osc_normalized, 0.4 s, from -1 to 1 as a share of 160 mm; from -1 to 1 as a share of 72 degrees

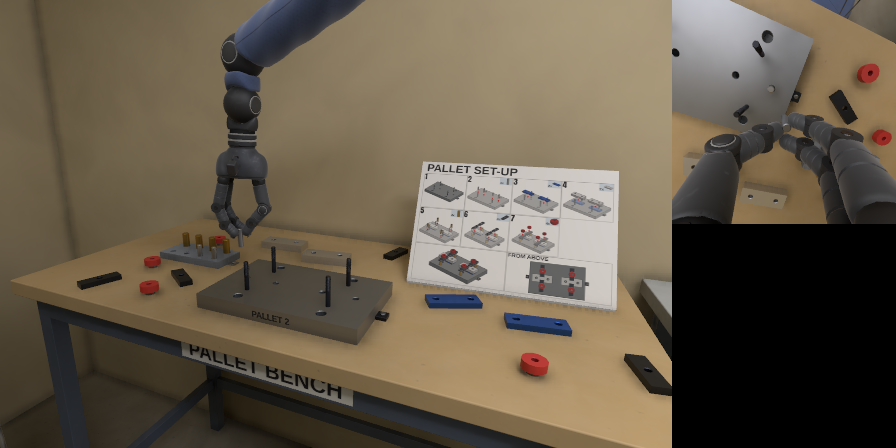R 669 -246 990, -2 5 -100, 0 100 5, 0, tips 0 -11 176, 15 13 179, -15 4 175. Base. Camera -187 -543 1239, 96 10 -26, 10 -99 1

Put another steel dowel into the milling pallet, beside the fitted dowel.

[-0.291, -0.443, -0.088, 0.017, 0.008, -0.014, 1.00, 0.000, 0.000, 0.000, 0.000, 0.000, 0.000, 0.000, 0.000, 0.000, 0.000, 0.000, 0.000]
